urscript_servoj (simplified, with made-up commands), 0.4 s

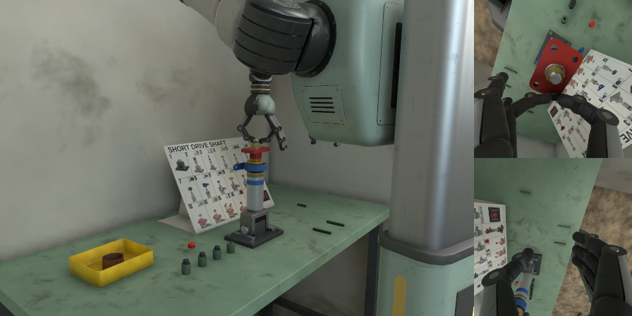R joints 133 53 -133 120 -72 17 -61, 457 -308 279, 0 0 -100, -85 -53 0, 63, tips 0 -41 144, 23 40 146, 0 40 146, -23 39 147. L joints 119 3 -112 100 -67 23 48, 474 -36 286, 3 2 -100, 74 67 3, 9, tips 0 16 129, 23 -78 145, 0 -10 131, -23 -77 146. Torso joints 750. Base. Camera -437 635 423, 83 -54 -16, -55 -84 0
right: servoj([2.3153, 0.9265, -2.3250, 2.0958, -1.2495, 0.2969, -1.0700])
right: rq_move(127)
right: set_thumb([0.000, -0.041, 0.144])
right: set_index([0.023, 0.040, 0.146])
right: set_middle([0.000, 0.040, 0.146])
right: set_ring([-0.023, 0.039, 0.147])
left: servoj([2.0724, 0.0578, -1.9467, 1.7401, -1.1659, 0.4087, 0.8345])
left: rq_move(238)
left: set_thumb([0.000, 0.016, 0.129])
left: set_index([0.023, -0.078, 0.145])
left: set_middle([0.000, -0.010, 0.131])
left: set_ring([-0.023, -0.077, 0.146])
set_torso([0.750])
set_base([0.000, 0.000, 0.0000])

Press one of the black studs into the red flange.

right: servoj([2.3136, 0.9253, -2.3256, 2.0915, -1.2488, 0.2981, -1.0729])
right: rq_move(126)
right: set_thumb([0.000, -0.042, 0.145])
right: set_ring([-0.023, 0.040, 0.147])
left: servoj([2.0453, 0.0523, -1.9602, 1.7366, -1.1536, 0.3825, 0.8355])
left: rq_move(255)
left: set_thumb([0.000, 0.011, 0.127])
left: set_middle([0.000, -0.003, 0.127])
set_base([0.000, 0.000, -0.0001])
